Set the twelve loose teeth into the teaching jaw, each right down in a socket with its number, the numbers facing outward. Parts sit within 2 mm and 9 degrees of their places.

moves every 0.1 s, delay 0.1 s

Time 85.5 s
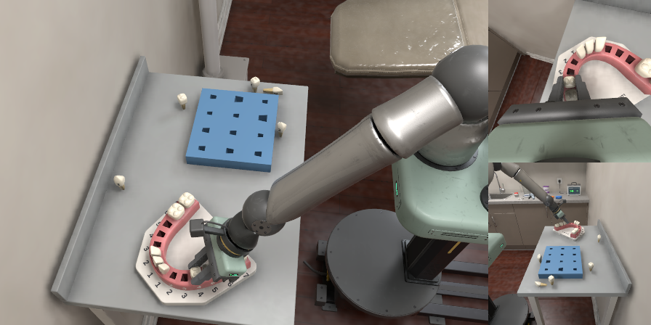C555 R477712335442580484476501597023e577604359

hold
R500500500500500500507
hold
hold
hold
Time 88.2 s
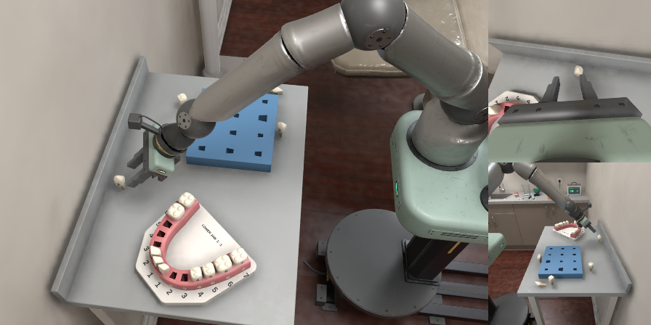C555 R437705392432572492488499599040e549608399

R491505506
R496503503
R499502500
hold
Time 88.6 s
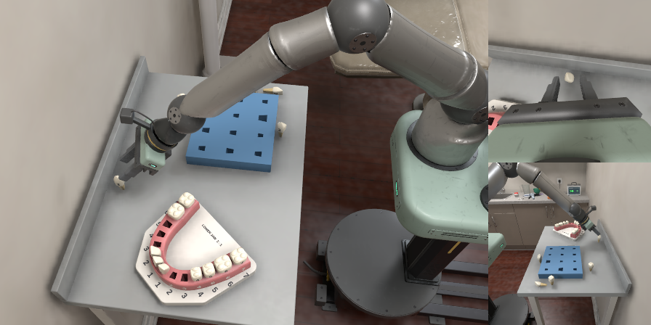C555 R434707395431572493489500599040e547610400

R500500500
hold
hold
R499503499
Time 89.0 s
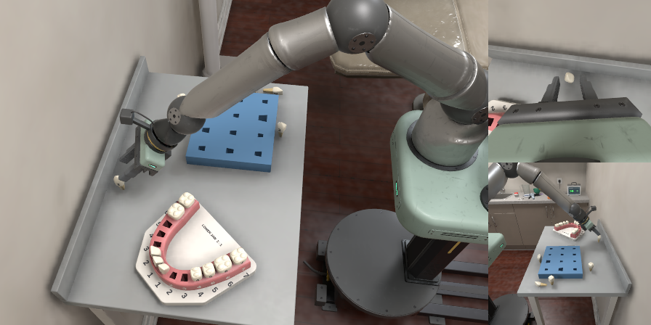C555 R434707395431572493489500599040e547611400

R496506499
R493510499
R492513499
R492513499
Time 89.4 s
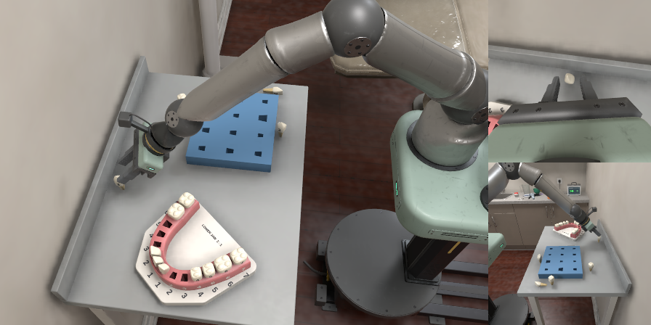C555 R432711394431572493489500599040e544614400

R493512499501500500500
R494509499
R496506499
hold
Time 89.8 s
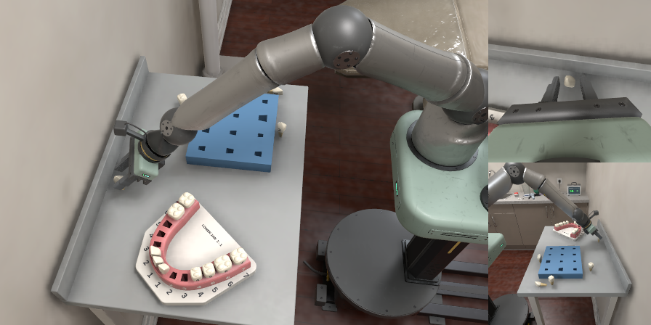C555 R429716394431572493489499599040e541619399

hold
R500500499500500500480
hold
hold
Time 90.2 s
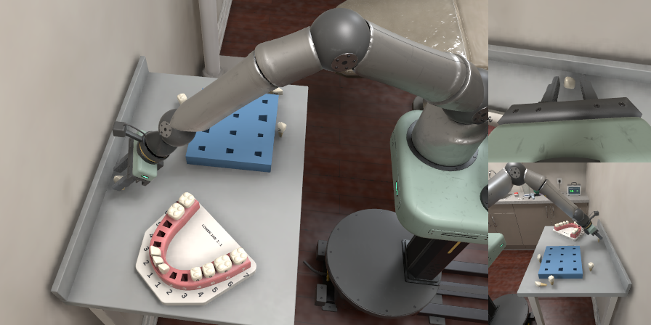C555 R428716394431572493489499599040e541619399

hold
hold
hold
hold
hold
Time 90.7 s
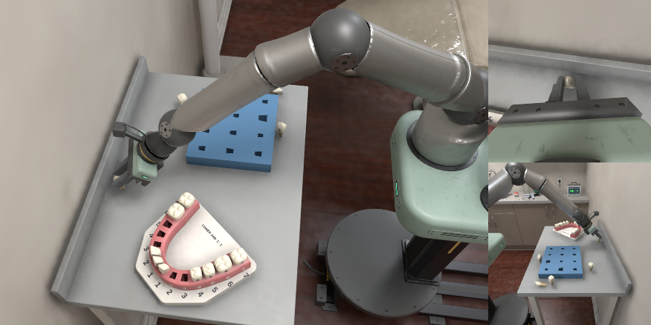C555 R428716394431572493489499599022e541619399

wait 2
R501493500500500500497
R502486498
R506480491
R512478483500499500500
